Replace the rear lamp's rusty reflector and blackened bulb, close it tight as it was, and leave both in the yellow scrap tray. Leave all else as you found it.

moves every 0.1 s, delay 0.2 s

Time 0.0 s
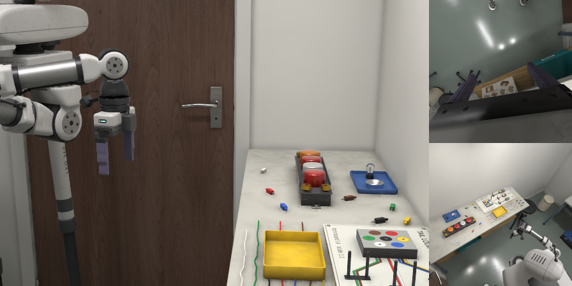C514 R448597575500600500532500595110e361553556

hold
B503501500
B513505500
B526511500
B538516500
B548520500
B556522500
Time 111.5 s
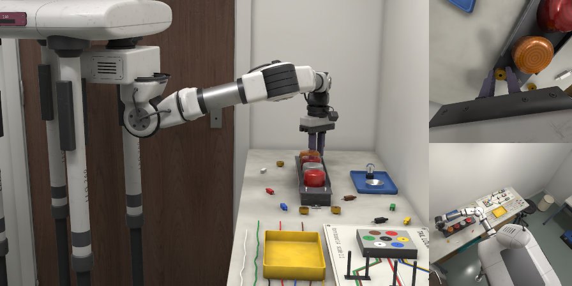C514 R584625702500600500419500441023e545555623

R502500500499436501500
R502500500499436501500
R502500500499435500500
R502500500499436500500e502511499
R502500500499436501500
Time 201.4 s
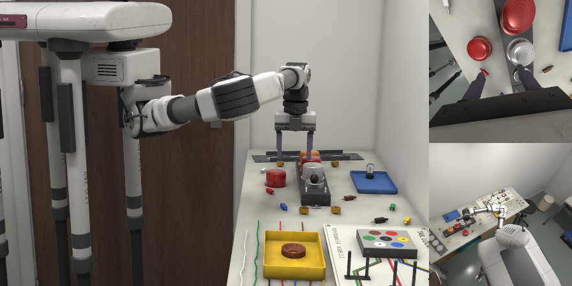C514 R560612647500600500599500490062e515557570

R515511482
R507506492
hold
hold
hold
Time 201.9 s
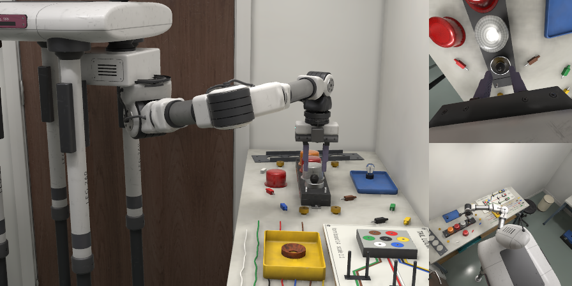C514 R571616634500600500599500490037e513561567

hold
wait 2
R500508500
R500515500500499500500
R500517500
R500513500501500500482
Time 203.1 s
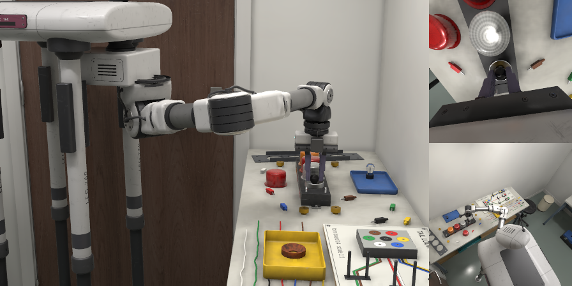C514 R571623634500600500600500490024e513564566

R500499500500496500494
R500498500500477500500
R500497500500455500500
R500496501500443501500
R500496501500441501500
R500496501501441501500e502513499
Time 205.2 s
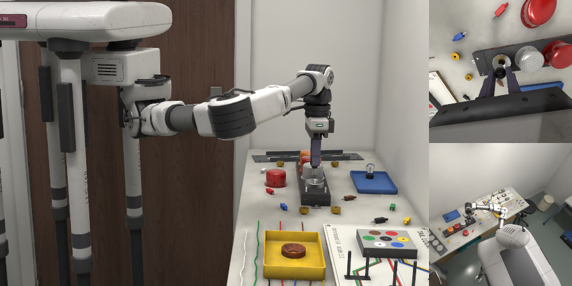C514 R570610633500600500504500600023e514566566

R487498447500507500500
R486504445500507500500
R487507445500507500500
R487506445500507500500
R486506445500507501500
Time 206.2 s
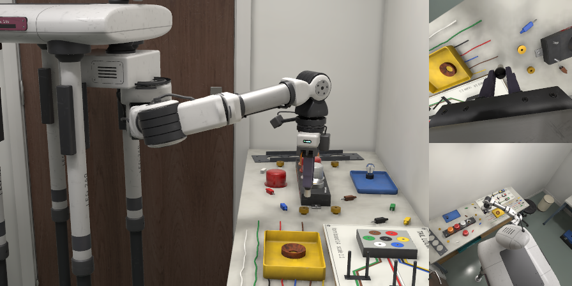C514 R558610584500600500528500596023e478566550

R487506445500507500500
R486506445499507500500
R486506445499507500500
R486506446500506500500
R487505446500506500500
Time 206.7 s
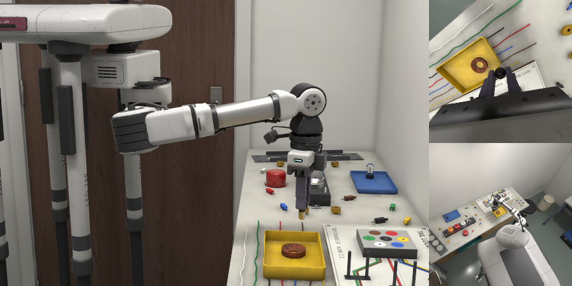C514 R550613553500600500540500592023e464570547

R487505447499507500500
R488505453499506501500
R490504463499505501500
R495502479
hold
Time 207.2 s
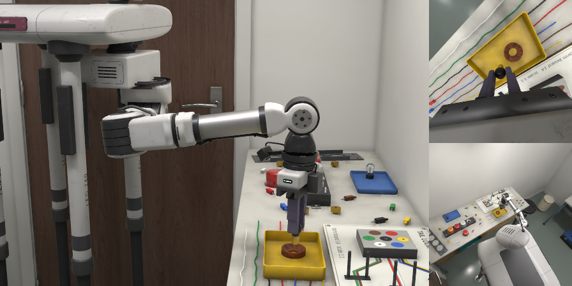C514 R543616527499600501550500587023e458571547

hold
hold
hold
R500510500500500499500
R500519500
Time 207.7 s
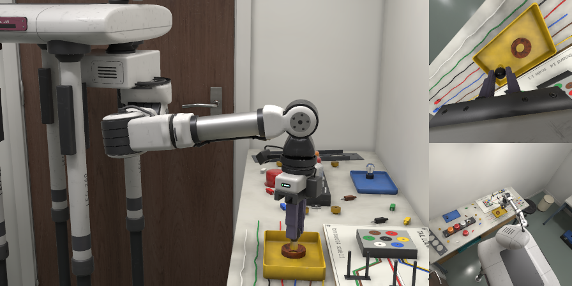C514 R543616523499600500551500586023e458571547

R500522500
R501518500
R500514500
R500511500
R500506500
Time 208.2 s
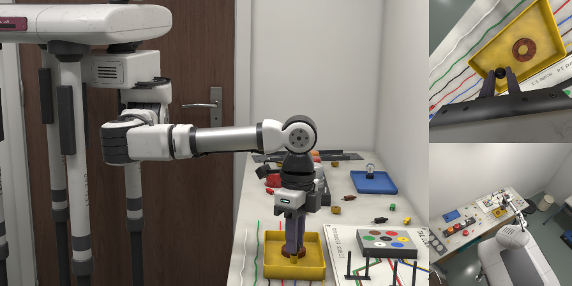C514 R543625523500600500551500586023e457575546

hold
hold
R500502500501500500510
R500502500501500500505
hold
hold
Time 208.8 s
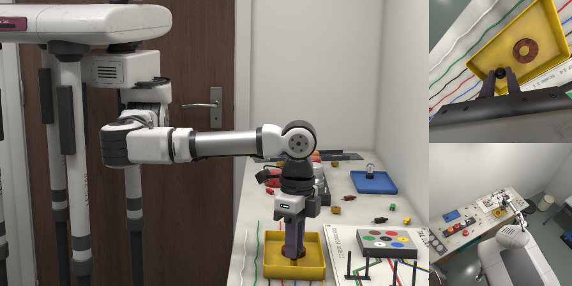C514 R543626523501600500551499586023e457577546

hold
hold
R500490500500499500509
R500475500500498500500
R503466505500497500500
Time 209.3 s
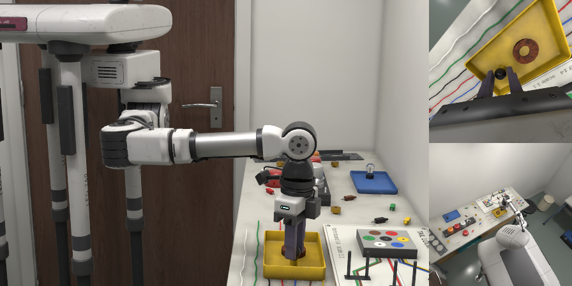C514 R543627523500600501551499586028e457577546

R507469514500497500500
R514478526500497500500
R520487539500496500500
R524494548500496500500
R526500553500496500500
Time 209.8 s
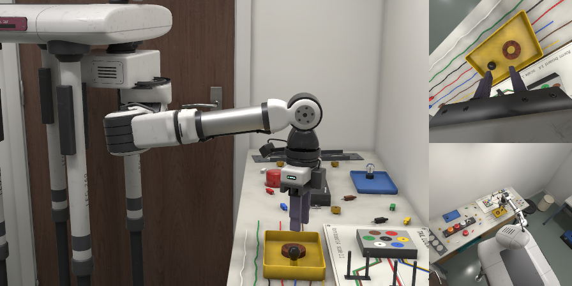C514 R546614529500600500547499588037e460570547

R527502553500496500500
R527502552500496500500
R526502552500497500500
R526503553500497500500
R526503553501497500500
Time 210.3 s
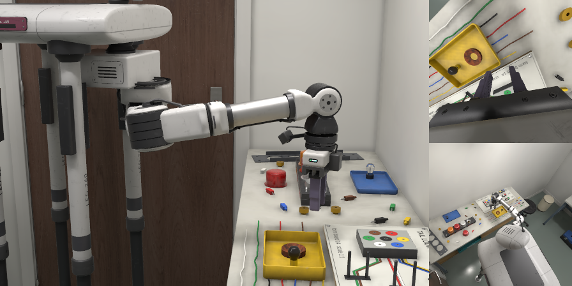C514 R559613554500600500540500591037e471568548

R527502552501496500500
R527502552500496499500
R526502553500496499500
R526502553500497500500
R526502553500497500500
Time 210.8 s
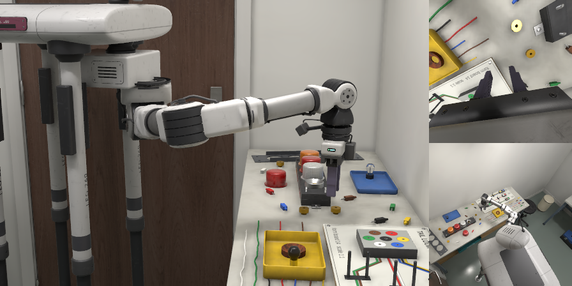C514 R574614584500600500534500594037e489568553

R527502552500497500500
R526502552500496499500
R526502552500496499500
R526502553500496500500
R526502553500497500500
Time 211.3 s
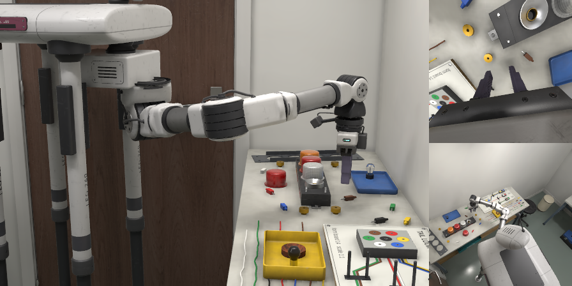C514 R588615611500600500528500596037e510567564

R526503553500497500500
R526502552501497499500
R526502552501496499500
R526502552500496499500
R526502553500496500500
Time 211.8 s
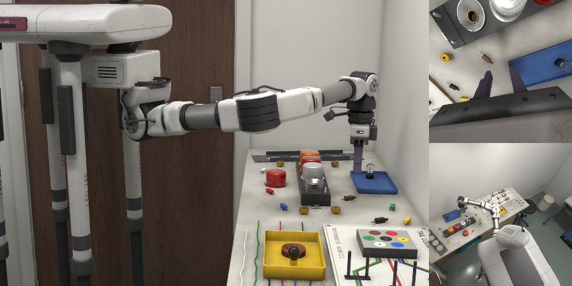C514 R601616638500600501523499597037e529567582

R526502553500497499500
R526503552500496499500
R523504547500495499500
R519506540500494500500
R513505527500495499500
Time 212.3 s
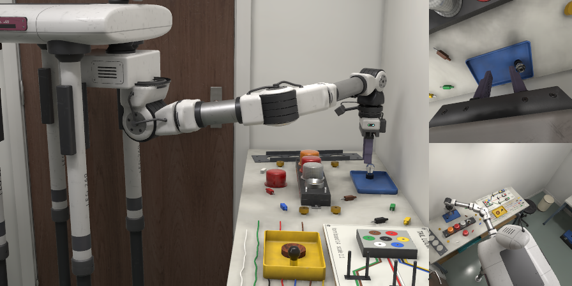C514 R615618665500600500516500599037e543568608

R507503512500497499500
hold
hold
R500500500
hold
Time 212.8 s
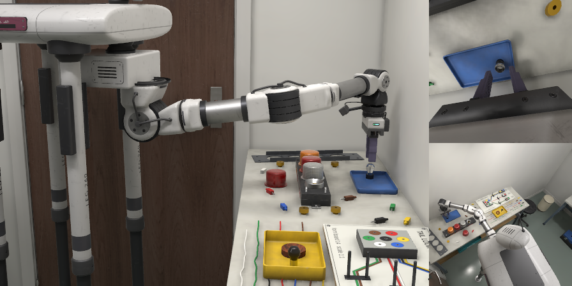C514 R620620674500600500510500600037e547569622

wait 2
R500508499
R501515499
R501518499
R500515500
R499509500
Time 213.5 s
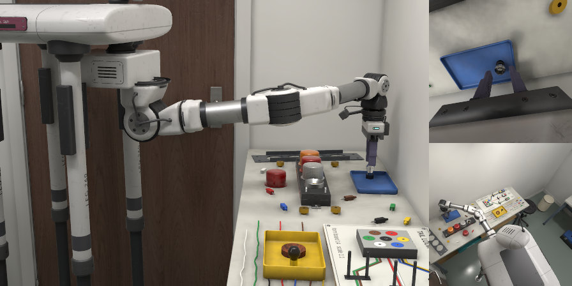C514 R620623674500600500510499600037e547571621

R500503500499500500500
hold
R500499500500500500482
hold
hold
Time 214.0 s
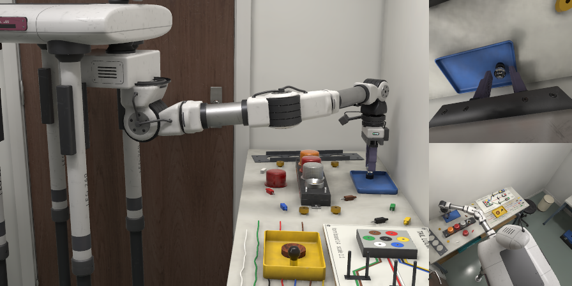C514 R620627674500600500510500600037e548573622

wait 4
R500500500500500500494
hold
hold
R500484500
R500469500
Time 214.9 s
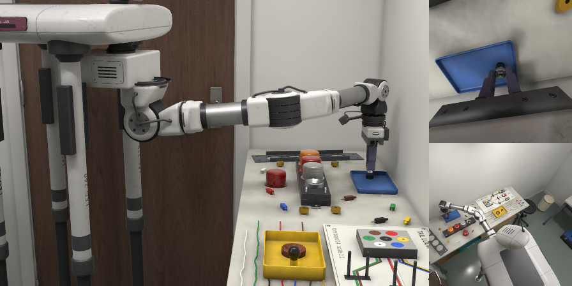C514 R620626673500600500510500600023e547573621

R497461498500499500500
R492466494
R481473484500499501500
R470480475500499501500
R462488468500498501500
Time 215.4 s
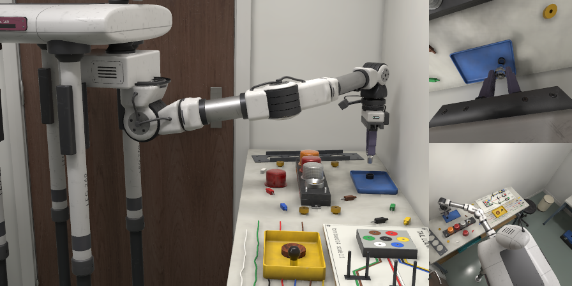C514 R619613672500600500509500600023e546566621

R459493466
R458497465500498501500e476501447
R457497465
R457498465501498501500
R457497465
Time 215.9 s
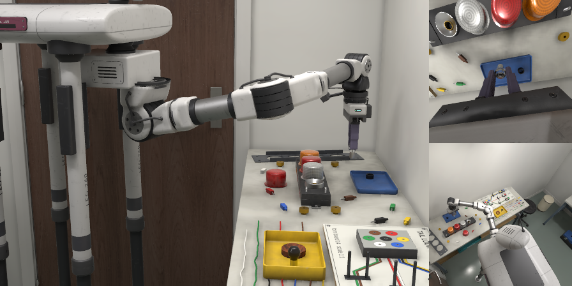C514 R602607659500600500507500600023e537562596

R458499465500498501500
R459503466500498501500
R466511472500498501500
R475519479
R486526489500499501500
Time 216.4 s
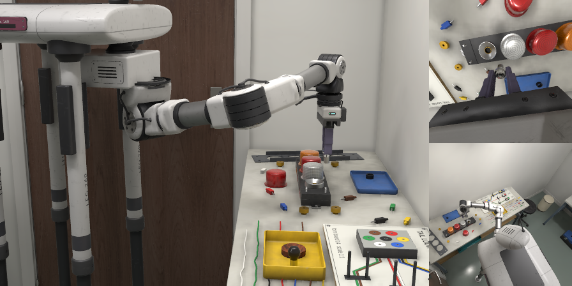C514 R578606640500600500503500600023e521563574

R495528496500499500500
R499519499
R500507500
hold
hold
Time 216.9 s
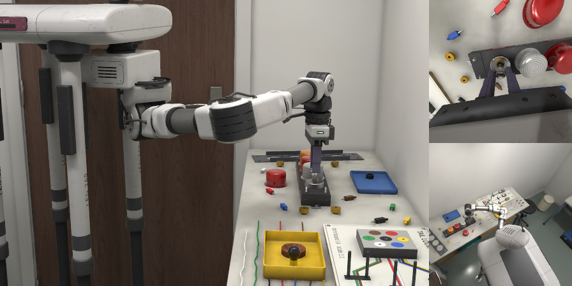C514 R571617634500600500501500600023e515568567

hold
R500502500
R500505500
R500507500
R500506500
R500505500
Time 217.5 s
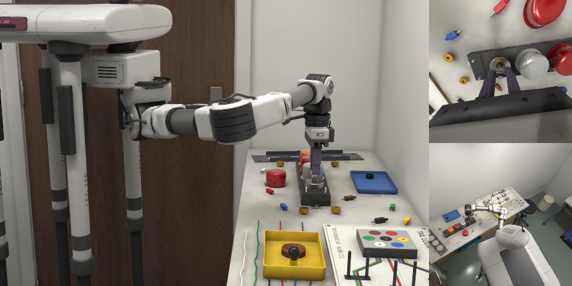C514 R571618635500600500501500600023e515569567

R500506500
R500506500
R500506500
R500506500
R500506500
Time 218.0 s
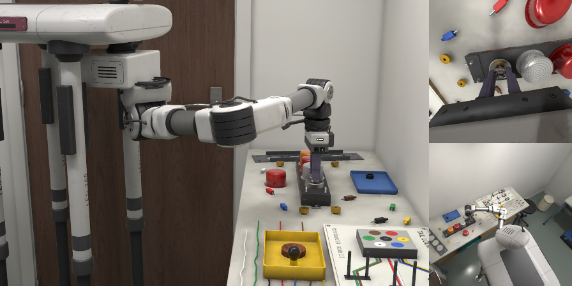C514 R571621635500600500501500600023e515570566

hold
R500503500
hold
hold
R500503500500509500500
R500503500500521500500
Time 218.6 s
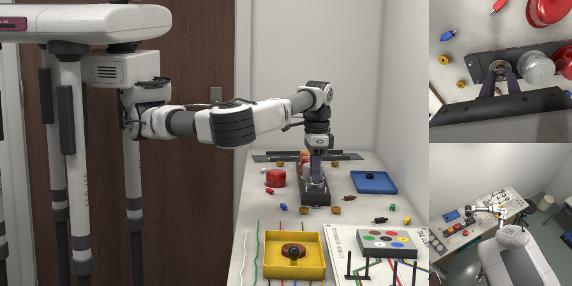C514 R571622634500600500501500600023e514571566

R500503500499535500500
R500504500499545500500
R500504500499551500500
R500504500500552500500
R500504500500552500500
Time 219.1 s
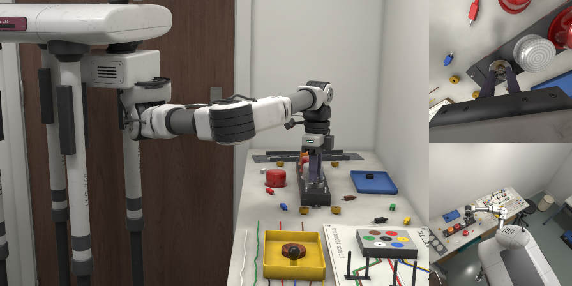C514 R571623634500600500551500586023e514569566

R500504500499552500500
R500504500499553500500
R500504500499550499500
R500504500500532500500
R501504500500513500500
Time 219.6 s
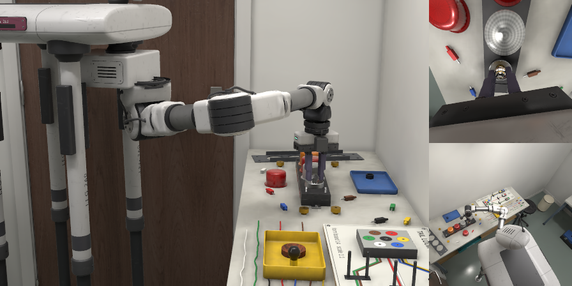C514 R571623634500600500599500512023e514565567

hold
hold
R501501500500500500500
hold
hold
hold
R500500500
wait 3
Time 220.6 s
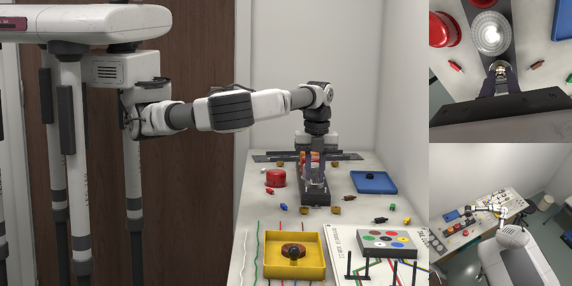C514 R571623634500600500600500494023e513563567

R500500500500500500514
hold
hold
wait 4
R501492500500501500500
R501479500500502500500
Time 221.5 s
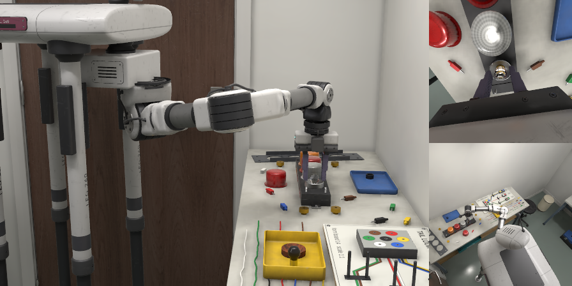C514 R571623634500600500600500494037e513563567

R497471504
R491472510500501500535
R482479521
R472488532
R466497539
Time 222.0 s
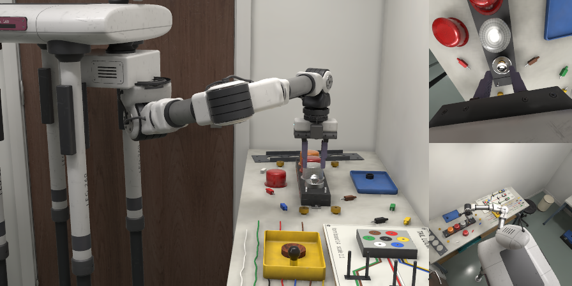C514 R570614635500600500600500492037e513558568

R464503541501501500500
R466511538
R470517534
R479523524
R489527512
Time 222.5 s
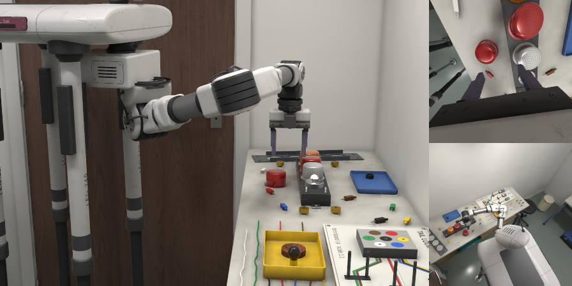C514 R554612655500600500600500491072e517554573

R496522504
R499511501
hold
hold
hold
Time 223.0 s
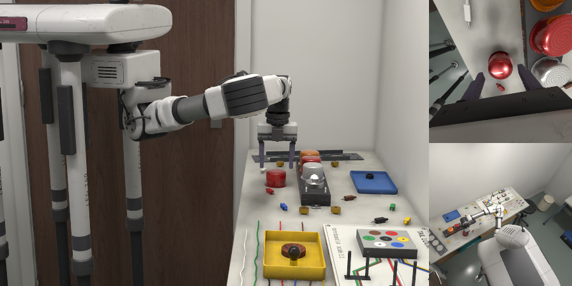C514 R548622661500600500600500491072e521556576

hold
hold
R500511499
R500521499499501500500
R500524500
R501519500
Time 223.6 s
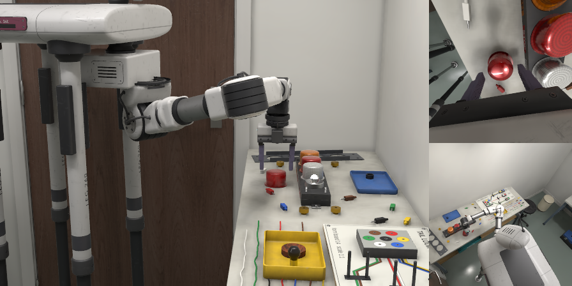C514 R548624661500600500600500491072e521557576

R500511500
hold
hold
R500500500500500500482
hold
hold
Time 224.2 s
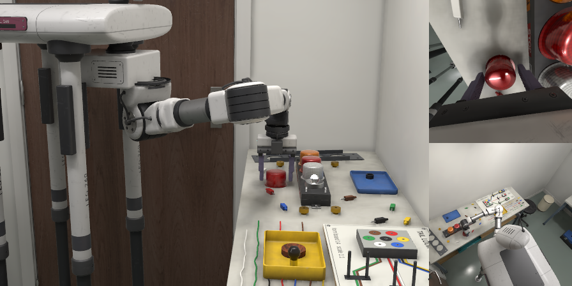C514 R548631661500600500599500490072e523560577

hold
hold
hold
R500499500500500500496
hold
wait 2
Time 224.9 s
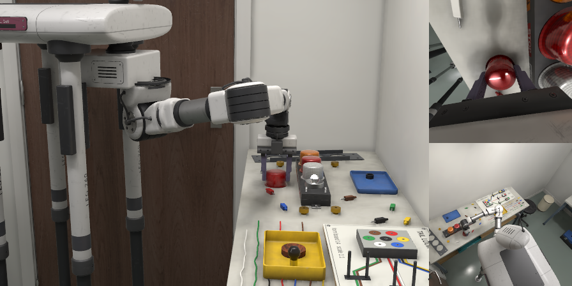C514 R548631661500600500599500490057e523560577

R500483500
R501466500
R502457499
R504459495
R514465484500500500500
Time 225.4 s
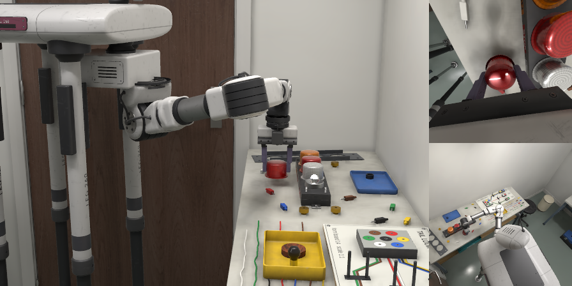C514 R548625661500600500599500490057e522557577

R524473472
R532481463
R536488459
R536496458
R533503461
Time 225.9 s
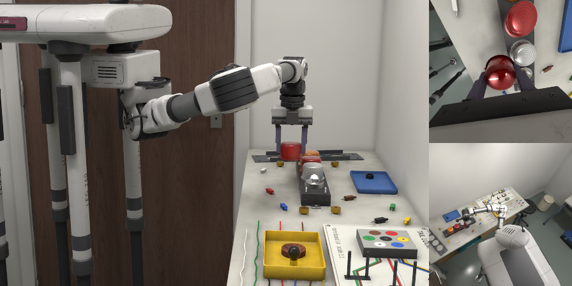C514 R558608649500600500599500490057e515552572

R524514472
R514524484
R505531494
R501531498
R500526500
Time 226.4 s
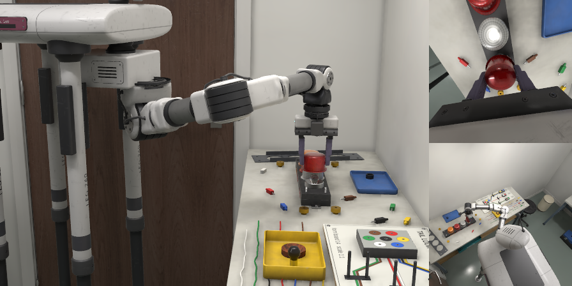C514 R571614634500600500599500490057e512558568

R500520501
R500512501
hold
hold
R500500500500500500515
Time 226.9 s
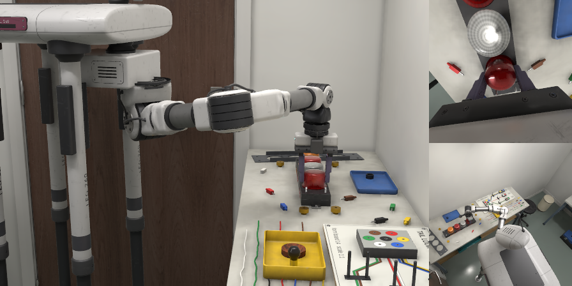C514 R571624634500600500599500490057e513563567

hold
hold
hold
R500497500
R500483500500503500500
R500468500500507500500
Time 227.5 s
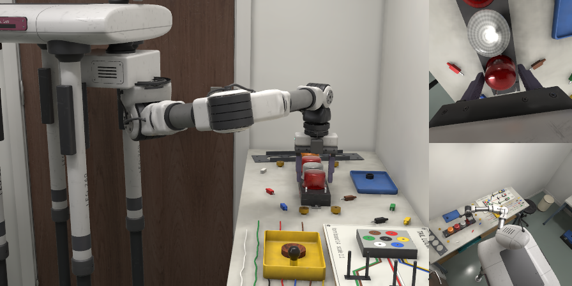C514 R571624634500600500599500490072e513563567

R501463505500509500500
R502468512500510500526
R503478528500514500500
R504487543500518499500
R505497554500520499500
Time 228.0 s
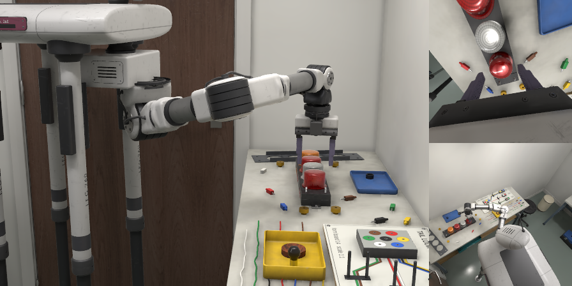C514 R571611636500600500598500479072e513556569

R506502556500519500500
R506505557500518500500
R506505557500518500500e531506540
R506505557501518499500e531514541
R505506557501518499500e527511543
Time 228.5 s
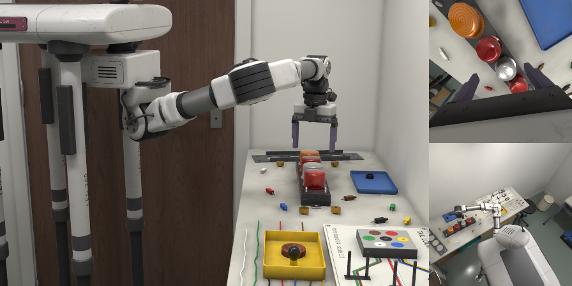C514 R574609662500600499586500448098e527550587

R505506556500518499500e523504547
R505505557500518499500e519500550
R506505557500519499500
R506505557501518499500
R506505556501518499500
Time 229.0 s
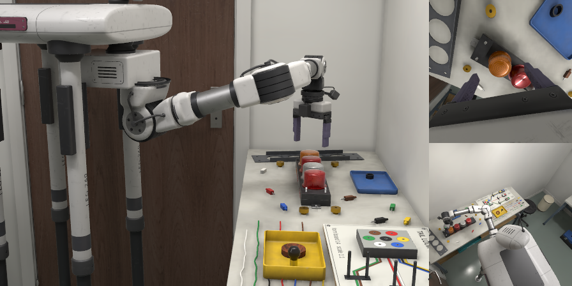C514 R577611691500600500565500424098e541554610

R505505556500518499500
R505507556500520500500
R505511554501521499500
R505518544501519499500
R504524532501515499500
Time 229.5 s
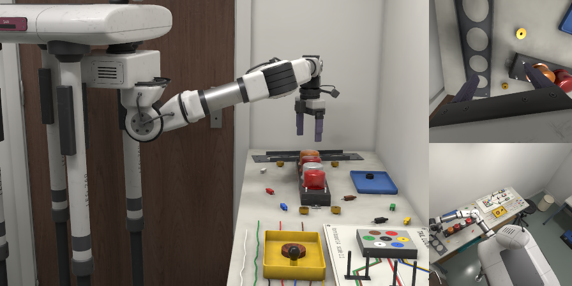C514 R580614720500600499536500407098e545556639

R502530516500512499500
R501531505500510499500
R500521500
hold
R500500500
